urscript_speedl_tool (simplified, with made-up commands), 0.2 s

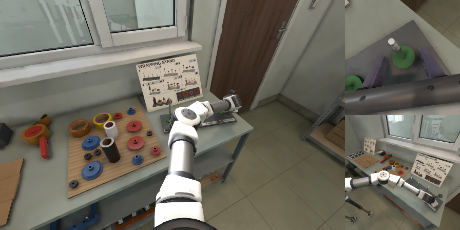R 313 623 722, 9 77 64, 99 -1 -12, 61. Base. Camera 657, 0 67 74, 100 0 0

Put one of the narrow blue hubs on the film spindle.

speedl(in_tool([-0.034, -0.027, -0.127, 0.02, 0.01, -0.01]), a=5)
rq_move(125)
set_base([0.000, 0.000, 0.00])
